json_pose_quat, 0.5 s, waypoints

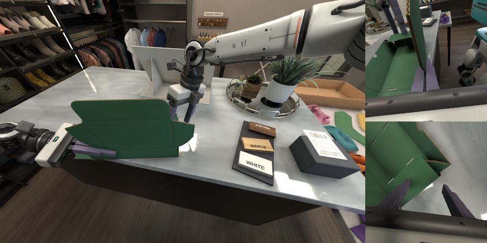R 499 18 76, -6 23 -97, 67 -71 -21, 87. L 383 240 56, 6 -91 -41, -100 -4 -6, 3. Base. Head 0 45. Camera 151 1 432, 71 0 -70, 0 -100 0
{"right": {"position": [0.499, 0.018, 0.076], "rotation": [0.120, -0.925, -0.359, -0.013], "gripper": 0.087}, "left": {"position": [0.383, 0.240, 0.056], "rotation": [0.360, 0.592, -0.594, 0.409], "gripper": 0.003}, "base": [0.000, 0.000, 0.000], "head": [0.001, 0.779]}

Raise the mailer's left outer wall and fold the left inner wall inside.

{"right": {"position": [0.513, 0.000, 0.078], "rotation": [0.201, -0.840, -0.501, -0.058], "gripper": 0.092}, "left": {"position": [0.384, 0.240, 0.055], "rotation": [0.361, 0.592, -0.595, 0.408], "gripper": 0.000}}
